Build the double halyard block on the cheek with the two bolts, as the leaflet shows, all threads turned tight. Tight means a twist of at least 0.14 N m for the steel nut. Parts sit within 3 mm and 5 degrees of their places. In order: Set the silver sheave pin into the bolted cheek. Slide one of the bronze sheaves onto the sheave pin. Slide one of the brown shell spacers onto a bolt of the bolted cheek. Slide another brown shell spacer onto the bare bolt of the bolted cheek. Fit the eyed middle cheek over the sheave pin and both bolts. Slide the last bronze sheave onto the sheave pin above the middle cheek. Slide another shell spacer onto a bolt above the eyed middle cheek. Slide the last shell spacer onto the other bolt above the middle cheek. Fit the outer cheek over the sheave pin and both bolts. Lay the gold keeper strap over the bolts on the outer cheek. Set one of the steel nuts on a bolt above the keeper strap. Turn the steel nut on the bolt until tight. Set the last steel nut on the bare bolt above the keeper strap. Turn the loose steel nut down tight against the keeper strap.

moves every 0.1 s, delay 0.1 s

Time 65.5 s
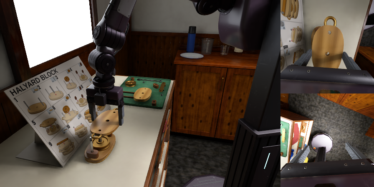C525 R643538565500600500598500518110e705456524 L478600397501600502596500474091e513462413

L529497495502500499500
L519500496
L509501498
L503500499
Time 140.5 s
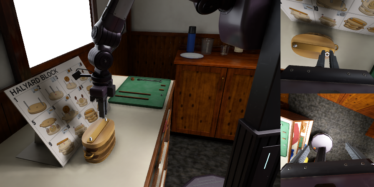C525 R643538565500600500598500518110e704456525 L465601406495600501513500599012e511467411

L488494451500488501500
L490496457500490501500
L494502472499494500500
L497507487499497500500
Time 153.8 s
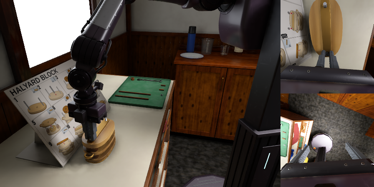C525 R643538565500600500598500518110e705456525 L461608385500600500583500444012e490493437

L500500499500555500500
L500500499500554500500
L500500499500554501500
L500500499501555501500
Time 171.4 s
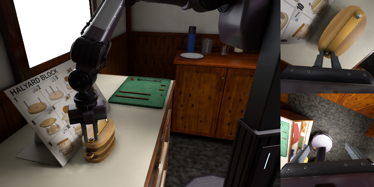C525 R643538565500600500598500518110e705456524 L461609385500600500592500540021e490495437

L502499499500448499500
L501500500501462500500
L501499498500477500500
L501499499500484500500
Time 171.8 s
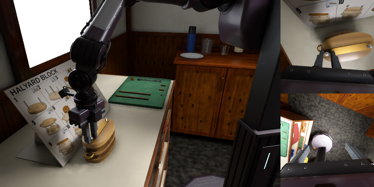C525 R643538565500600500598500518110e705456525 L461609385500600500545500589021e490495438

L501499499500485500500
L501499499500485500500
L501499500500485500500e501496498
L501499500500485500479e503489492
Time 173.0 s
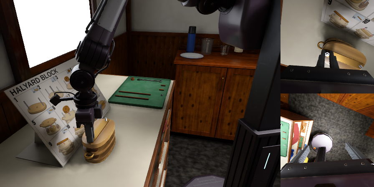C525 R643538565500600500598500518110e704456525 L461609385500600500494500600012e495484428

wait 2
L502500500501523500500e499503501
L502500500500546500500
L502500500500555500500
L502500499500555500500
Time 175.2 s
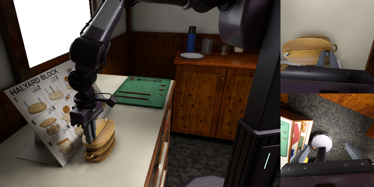C525 R643538565500600500598500518110e705456525 L461609385500600500446500416012e490496438

L501500500501543501500
L501500500500533500500
L501500500500528500500
L501500500500528500500
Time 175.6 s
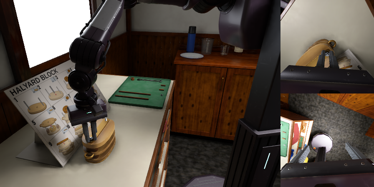C525 R643538565500600500598500518110e704456525 L461609385500600500408500462012e490497439

L501500500500528500500
L502500500501528500500
L502500500501528500500
L502500500500527500500
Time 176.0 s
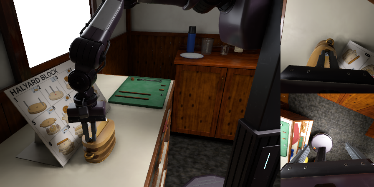C525 R643538565500600500598500518110e704456525 L461609385500600500400500497012e490497439

L502500500500517500500
L502500499500507500500
hold
hold
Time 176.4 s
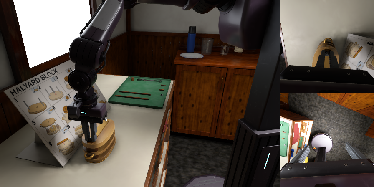C525 R643538565500600500598500518110e705456525 L461609385500600500402500521013e490497439

L502500499500501500510
L502500499501501500509
hold
hold
L502500499500500500500
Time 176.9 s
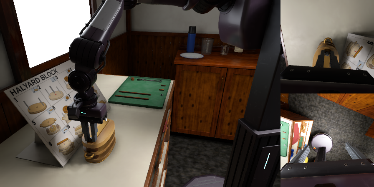C525 R643538565500600500598500518110e705456525 L461609385500600501402500522022e490497439

hold
L501498499
L501489499
L502479502500499500500
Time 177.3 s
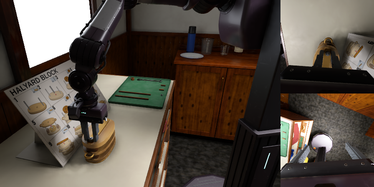C525 R643538565500600500598500518110e705456525 L461607385500600501402500522022e490496439

L509477515500493500500
L518481529500487500500
L524490539500484500500
L526499544500482500500
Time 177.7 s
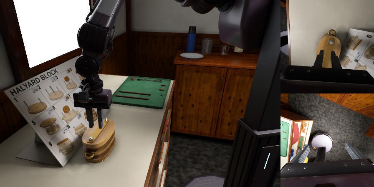C525 R643538565500600500598500518110e705456525 L467600396500600501400500505022e491481448

L527503544500482499500
L526503543500482499500
L526503543500481500500
L527503544500481500500
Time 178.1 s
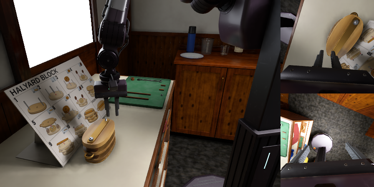C525 R643538565500600500598500518110e705456525 L479602416500600500403500477022e495470455

L527503544500482500500
L527504544500482500500
L526506544500481499500
L526507544500481499500
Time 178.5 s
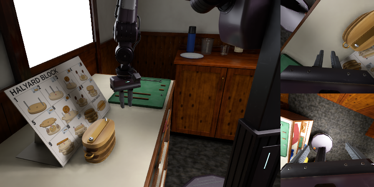C525 R643538565500600500598500518110e705455525 L490604436500600500413500450022e499463458

L526507543500482500500
L526507544501482500500
L527507544501481500500
L527507544500481500500
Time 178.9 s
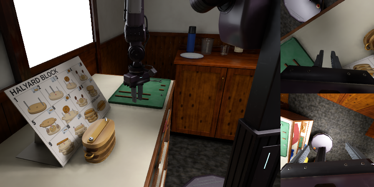C525 R643538565500600500598500518110e705455525 L501608456500600501431501428022e499462457

L526507543500481500500e493514497
L526507544500481500500
L527507544500482500500
L527507544500482500500
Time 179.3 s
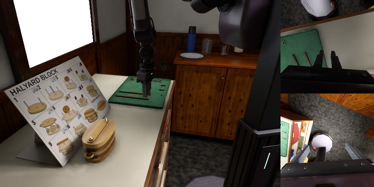C525 R643538565500600500598500518110e705456524 L513611476500600500454500411022e495471454

L525507540500482500500
L522506538500483500500
L520505533500486500500
L515504526500488501500
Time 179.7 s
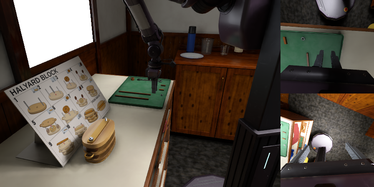C525 R643538565500600500598500518110e705456524 L523614494501600501478501403022e489497446

L513503522500489501500e510582478
L514503522500490500500e516573493
L518505528500489500500e518565511
L521507532500487500500e516550526
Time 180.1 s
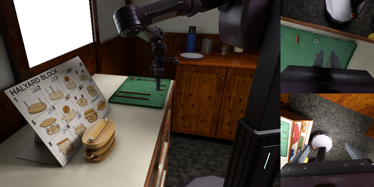C525 R643538565500600500598500518110e705456524 L528616503500600500493500400022e492521440

L516508525500491500500e509527527
L508510511500496501500e503509516
L503507501500498500500e501502507
L501502498
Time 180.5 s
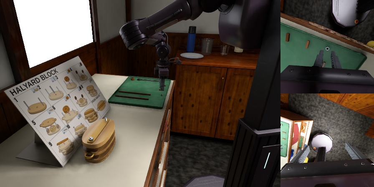C525 R643539566500600500598500518110e705456524 L533620512500600500504500400022e497535449

hold
hold
L501505500
L501512500e501502504
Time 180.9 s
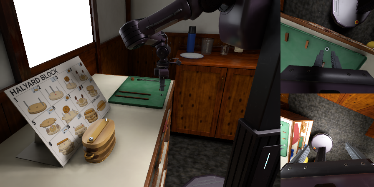C525 R643538565500600500598500518110e705456524 L533621512500600500504500400022e497535450

L501516499e500500505
L499516499
L500514499
L501509499
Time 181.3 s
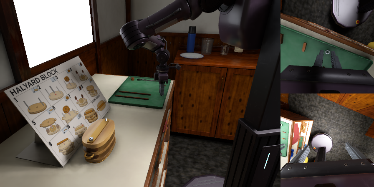C525 R643538565500600500598500518110e705456524 L533629512501600500504500400022e497536450

L501504499
hold
hold
L501499500500500500478
hold
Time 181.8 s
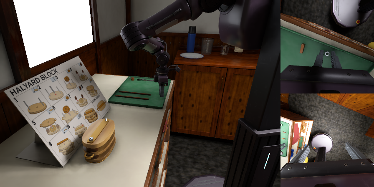C525 R643538565500600500598500518110e705456524 L533630512500600500504500400022e497536450

hold
hold
hold
hold
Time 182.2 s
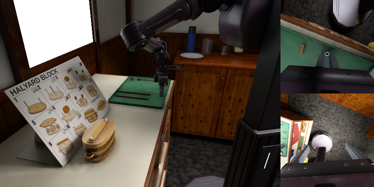C525 R643538565500600500598500518110e705456524 L533630512501600500504500400012e497536451

L501498499
L501494499
L501489499
L500484499
L500479499
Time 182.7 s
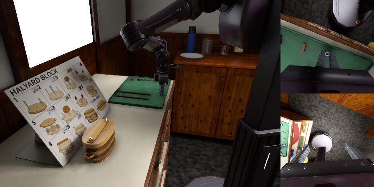C525 R643538565500600500598500518110e705456524 L533627512501600500504500400012e496535451

L500481499
L501485498e497493504
L501491499e498495504
hold
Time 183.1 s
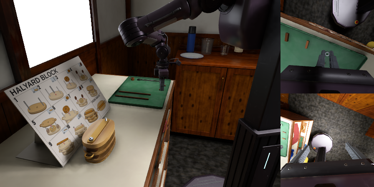C525 R643538565500600500598500518110e705456524 L533619512500600500505500400012e495531451

hold
L496498491500494500500
L489495481500486500500
L481493470501478500500
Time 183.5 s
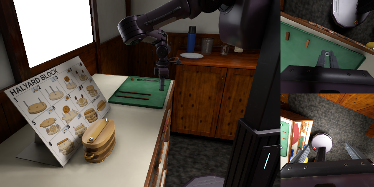C525 R643538565500600500598500518110e705456524 L531619509500600500511500401012e493526448

L476491462501472500500
L474490458500469500500
L473489457500469500500
L473489457500468499500
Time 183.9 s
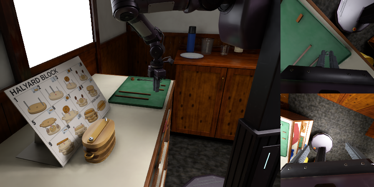C525 R642538565500600500598500518110e705456524 L520615493500600500552501414012e489494444

L474489458500468499500e512440503
L473489457500468500500
L473489457500468500500
L472490457500469500500
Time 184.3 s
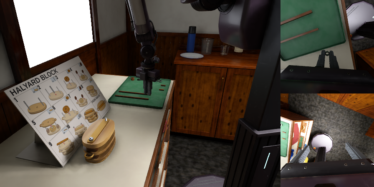C525 R643539565500600500598500518110e705456524 L510611477500600500583500444012e494475445

L472491457500469500500
L473490457500468500500
L474490457500468500500
L473490457500468500500
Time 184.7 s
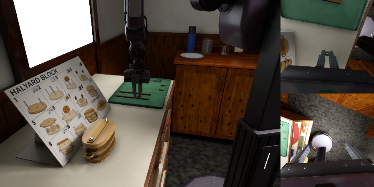C525 R643538565500600500598500518110e704456524 L496606455500600500600500496012e500462442

L473490457500468500500
L473489457500469500500
L473489456500469500500
L473490456500468500500
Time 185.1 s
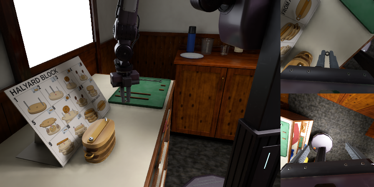C525 R643538565500600500598500518110e705456524 L485603439500600500593500538012e503459439

L474491458500468500500
L476491461500471500500
L479493466500475500500
L487500478500484501500
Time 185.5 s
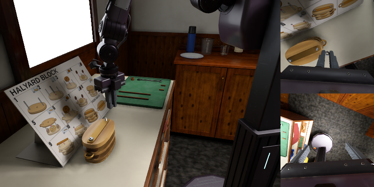C525 R643538565500600500598500518110e705456524 L473599421500600501565499576012e504460433

L494507489499492501500
L499506496
hold
L501499499500500500500
